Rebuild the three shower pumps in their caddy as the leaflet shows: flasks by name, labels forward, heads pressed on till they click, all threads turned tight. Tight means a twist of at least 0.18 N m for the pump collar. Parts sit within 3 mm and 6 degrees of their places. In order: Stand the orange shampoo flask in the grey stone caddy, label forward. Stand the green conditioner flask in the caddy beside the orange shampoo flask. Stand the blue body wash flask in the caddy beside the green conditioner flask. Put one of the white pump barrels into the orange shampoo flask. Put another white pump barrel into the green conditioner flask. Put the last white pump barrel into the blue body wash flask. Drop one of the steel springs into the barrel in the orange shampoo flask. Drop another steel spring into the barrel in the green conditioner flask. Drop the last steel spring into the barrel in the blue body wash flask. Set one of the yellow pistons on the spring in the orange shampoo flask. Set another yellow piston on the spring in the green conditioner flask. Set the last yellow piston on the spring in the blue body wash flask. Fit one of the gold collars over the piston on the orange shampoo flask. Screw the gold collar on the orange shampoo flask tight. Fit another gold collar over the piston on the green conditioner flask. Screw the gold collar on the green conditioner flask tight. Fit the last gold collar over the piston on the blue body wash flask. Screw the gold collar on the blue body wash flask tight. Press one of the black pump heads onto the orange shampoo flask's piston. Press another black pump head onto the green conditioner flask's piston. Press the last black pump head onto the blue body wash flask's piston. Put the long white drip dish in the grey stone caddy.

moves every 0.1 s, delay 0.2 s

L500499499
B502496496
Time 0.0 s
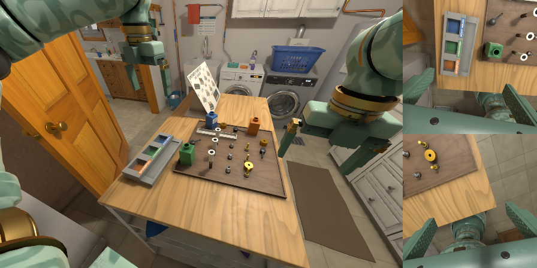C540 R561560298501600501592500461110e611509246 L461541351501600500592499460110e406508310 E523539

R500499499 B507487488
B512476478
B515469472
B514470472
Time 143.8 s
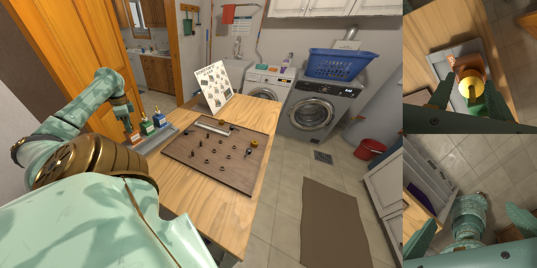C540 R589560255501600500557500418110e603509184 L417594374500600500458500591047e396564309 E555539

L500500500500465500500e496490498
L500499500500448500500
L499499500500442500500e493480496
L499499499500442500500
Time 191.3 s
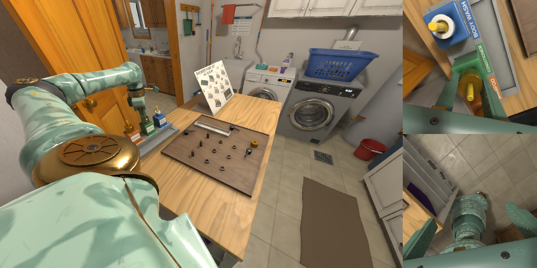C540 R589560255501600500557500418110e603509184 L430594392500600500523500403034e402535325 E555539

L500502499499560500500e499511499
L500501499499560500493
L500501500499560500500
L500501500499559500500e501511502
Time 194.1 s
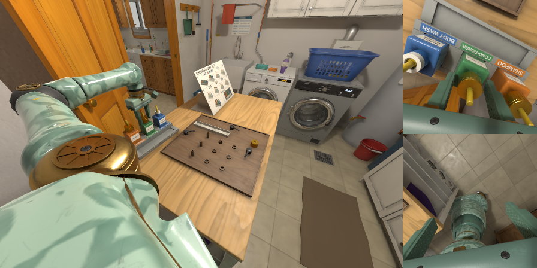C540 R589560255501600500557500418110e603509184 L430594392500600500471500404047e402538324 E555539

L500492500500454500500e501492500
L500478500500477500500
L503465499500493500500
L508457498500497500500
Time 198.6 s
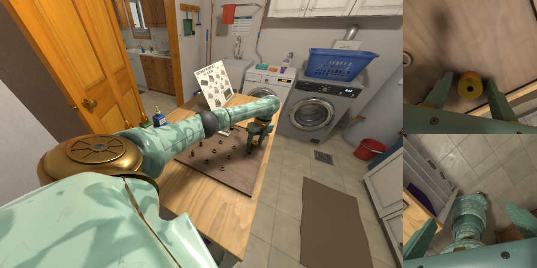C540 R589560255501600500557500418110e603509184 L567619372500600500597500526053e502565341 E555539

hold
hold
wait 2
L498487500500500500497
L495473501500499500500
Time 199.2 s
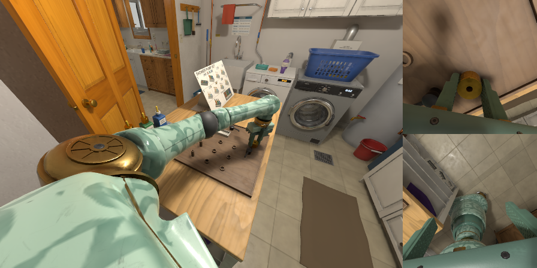C540 R589560255501600500557500418110e603509184 L567619372500600500597500526034e502565341 E555539

L484463505500497500500
L472461508500494500500
L461464511500492500500
L455469513500491500500
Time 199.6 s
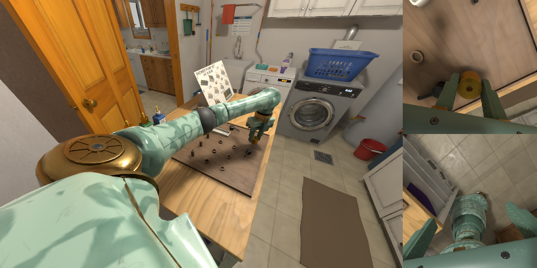C540 R589560255501600500557500418110e603509184 L565610373500600500596500528034e498562343 E555539

L451474514499491500500
L449477514499490500500
L447480515499489500500
L446482516499489501500
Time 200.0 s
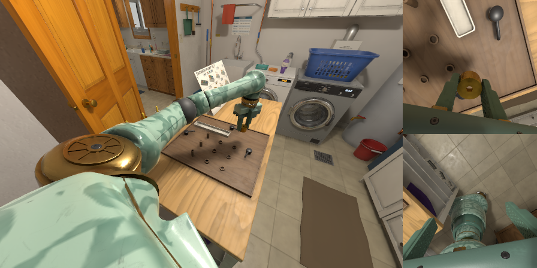C540 R589560255501600500557500418110e603509184 L547597378501600501592499539034e481557351 E555539

L445483516499489501500
L446484515500489500500
L445485515500489500500
L446485515499490500500
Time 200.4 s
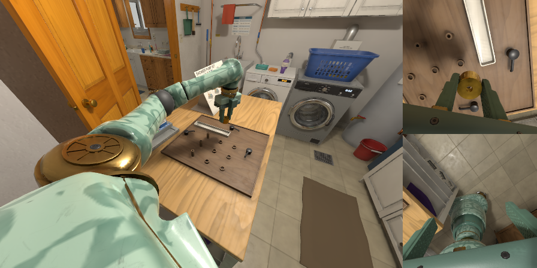C540 R589560255501600500557500418110e603509184 L526589385500600500585500553034e462552354 E555539

L446485516499489500500
L446485516500489501500
L446486516500489501500
L446486515500489500500
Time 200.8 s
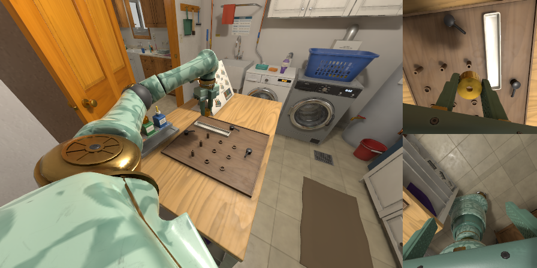C540 R589560255501600500557500418110e603509184 L504583392501600500576499565034e445547352 E555539

L446486515500489500500
L446486516500490501500
L446487516500490501500
L446489515500489500500
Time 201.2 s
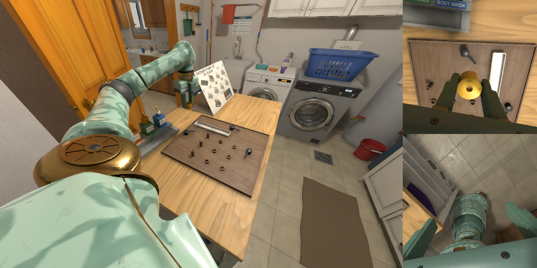C540 R589560255501600500557500418110e603509184 L481577398501600500565500576034e433543348 E555539

L445491515500489500500
L445493515500489501500
L447498515500489501500
L450504515500490501500
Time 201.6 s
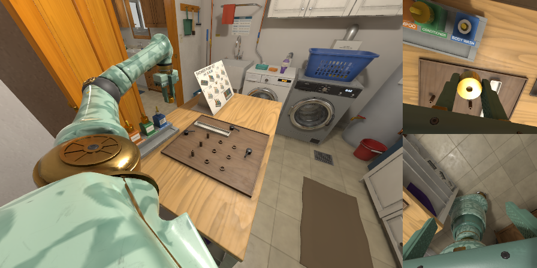C540 R589560255501600500557500418110e603509184 L459573405501600500552500585034e426540345 E555539

L462510511501493501500
L476514507501495501500
L489513503
L496509501
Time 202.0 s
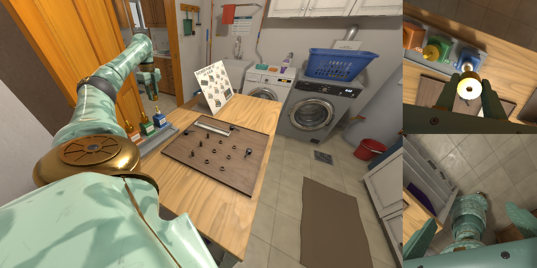C540 R589560255501600500557500418110e604509184 L439574411501600499540500592034e424539343 E555539

hold
L500501500
hold
hold
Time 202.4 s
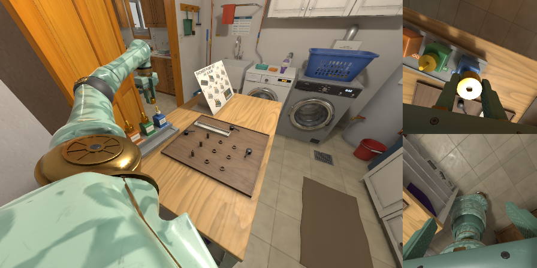C540 R589560255501600500557500418110e603509184 L436578412500600500538500592034e422539343 E555539

hold
L511503494
L519508488
L515517489
L505523495500500499500
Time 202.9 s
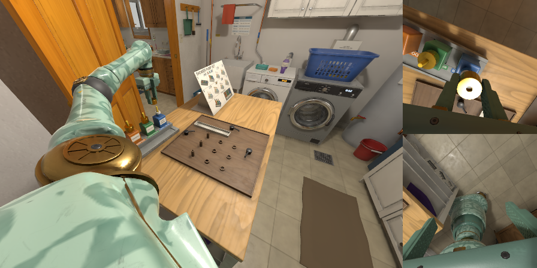C540 R589560255501600500557500418110e604509184 L439579411500600500538500592034e422539342 E555539

L500520499
L499513500
L500508500
L500508500
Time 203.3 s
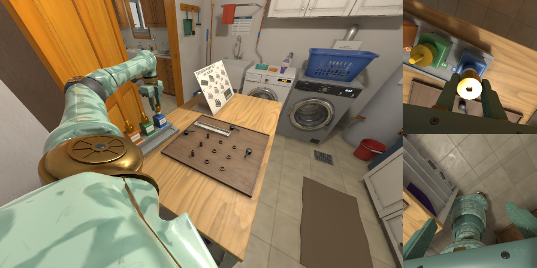C540 R589560255501600500557500418110e604509184 L442587409500600500538500592034e419539340 E555539

L500509500
L499510499
L499507499
hold
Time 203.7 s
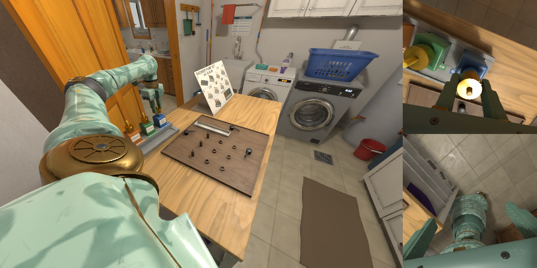C540 R589560255501600500557500418110e603509184 L442591409500600500538500592034e419539340 E555539

hold
hold
L501500500499521500490
L501500500499543500490
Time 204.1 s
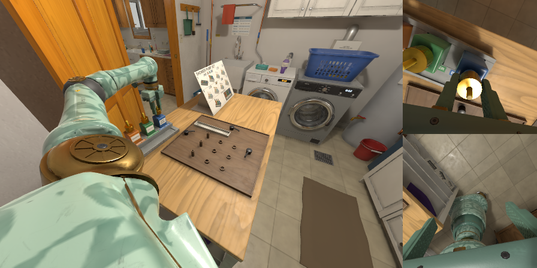C540 R589560255501600500557500418110e603509184 L441592409500600500538500592034e418539340 E555539

L500500500499554500490
L500500499499554500500
L500500499499554500500
L500501499499555500500
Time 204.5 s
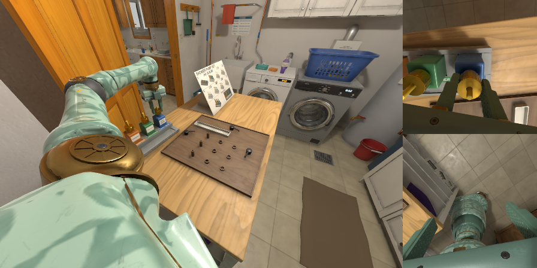C540 R589560255501600500557500418110e603509184 L442592409500600500583500556033e418539340 E555539

L500501499499555500500
L499501499499555500500
L499501499499554500500
L499501499499554500500
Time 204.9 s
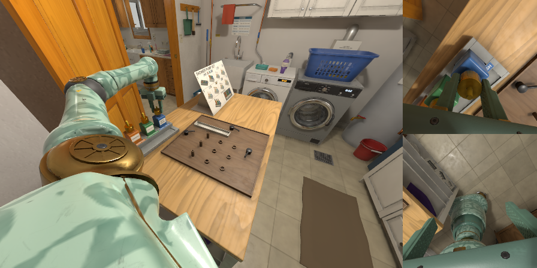C540 R589560255501600500557500418110e603509184 L442593409500600500598500482033e418539340 E555539

L499501499499554500500
L499501499499555500500e499503500
L499501499499555501500
L499501499499555501500
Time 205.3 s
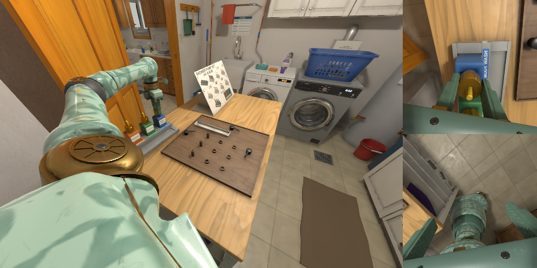C540 R589560255501600500557500418110e603509184 L442593409501600500557500418033e418539340 E555539

L499501499499554500500
L499501499499554500500
L499501499499554500500
L499501499499555500500
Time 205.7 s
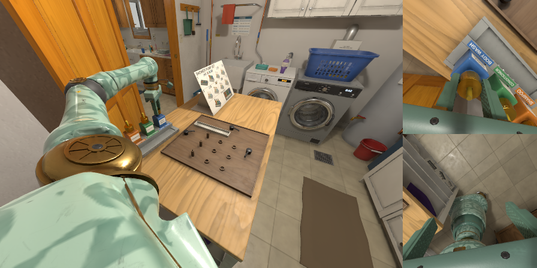C540 R589560255501600500557500418110e603509184 L442593409501600500483500401033e418539340 E555539

L499501499499555500500
L499501500499554501500
L499501500499554501500
L499502500499554500500
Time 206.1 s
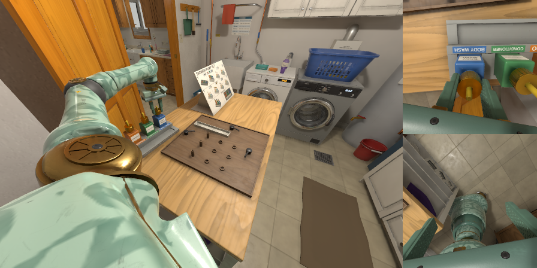C540 R589560255501600500557500418110e603509184 L442593409501600500418501442033e418539340 E555539

L499502500500555500500
L499502500500555500500e499504500
L499502500499554500500
L499502500499551501500
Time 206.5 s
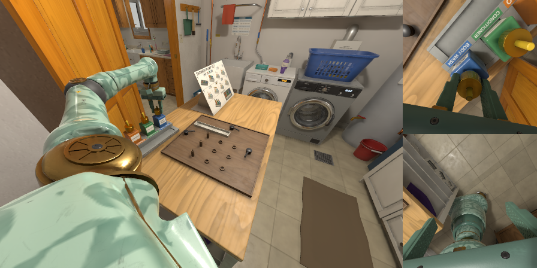C540 R589560255501600500557500418110e603509184 L442593409501600500401501517033e418539340 E555539

L500502500500533501500
L500502499500513500500
hold
L500502500
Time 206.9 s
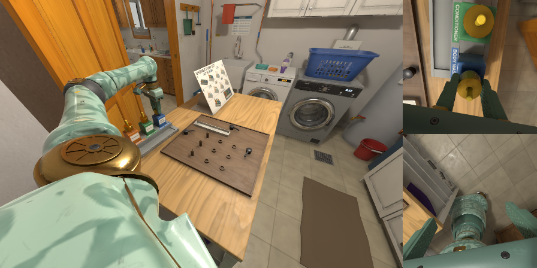C540 R588559255501600500557500418110e603508184 L441592409501600500426500568033e418540340 E555539

L500502500499500501513
hold
hold
L499499499500499500500
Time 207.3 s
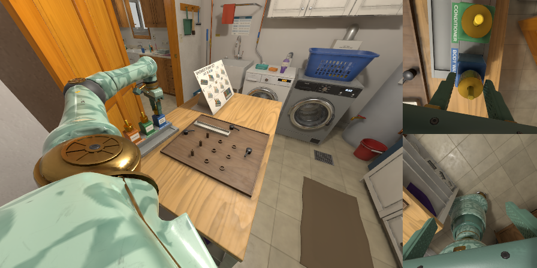C540 R588559255501600500557500418110e603508184 L441592409500600500427500569046e418540340 E555539

L500499499500495500500
L500499500501476500500
L500499500501456500500
L499499500501445500500
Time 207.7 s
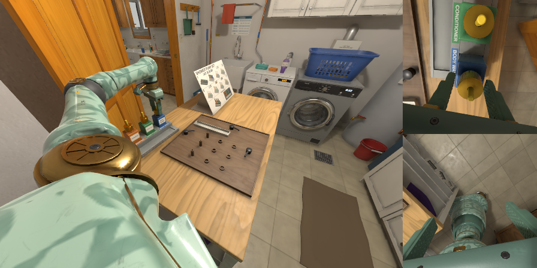C540 R588559255501600500557500418110e603508184 L441592409500600500423500564046e418540340 E555539

L500499499500442500500
L500499500501442500500
L500500500501441500500
L500500500501441500500
